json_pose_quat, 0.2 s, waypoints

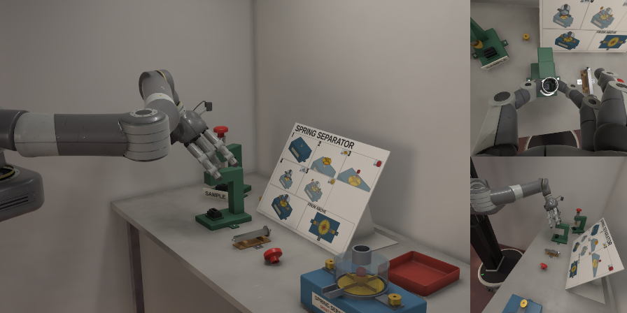R 673 -137 1009, 45 -28 -85, -42 -91 8, 23, tips 0 -23 176, 30 94 176, 0 23 178, -30 95 176. Base. Camera -627 -1369 1528, 72 64 -27, 65 -76 -3
{"arm": {"position": [0.673, -0.137, 1.009], "rotation": [0.096, 0.941, -0.194, 0.261], "gripper": 0.023, "thumb": [0.000, -0.023, 0.176], "index": [0.030, 0.094, 0.176], "middle": [0.000, 0.023, 0.178], "ring": [-0.030, 0.095, 0.176]}, "base": [0.000, 0.000, 0.000]}

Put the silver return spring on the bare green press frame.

{"arm": {"position": [0.671, -0.136, 1.006], "rotation": [0.102, 0.932, -0.193, 0.289], "gripper": 0.008, "thumb": [0.000, -0.015, 0.173], "middle": [0.000, 0.011, 0.174], "ring": [-0.030, 0.094, 0.176]}}
